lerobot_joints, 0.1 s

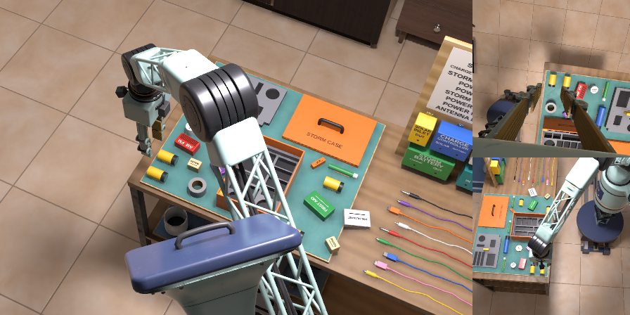R joints -40 43 89 0 48 -36, 687 547 1018, 0 0 -100, 97 -25 0, 54. Torso joints 162. Base. Camera -346 174 2612, 54 6 -84, 18 -98 4
{"j1.pos": -39.7, "j2.pos": 42.8, "j3.pos": 89.0, "j4.pos": 0.3, "j5.pos": 48.3, "j6.pos": -35.9, "grip.pos": 31, "t1.pos": 162.3, "forward.pos": 0.0, "left.pos": 0.0, "turn_left.pos": 0.0}

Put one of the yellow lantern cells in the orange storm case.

{"j1.pos": -39.7, "j2.pos": 42.6, "j3.pos": 88.9, "j4.pos": 0.3, "j5.pos": 48.6, "j6.pos": -35.9, "grip.pos": 31, "t1.pos": 138.5, "forward.pos": 0.0, "left.pos": 0.0, "turn_left.pos": 0.0}
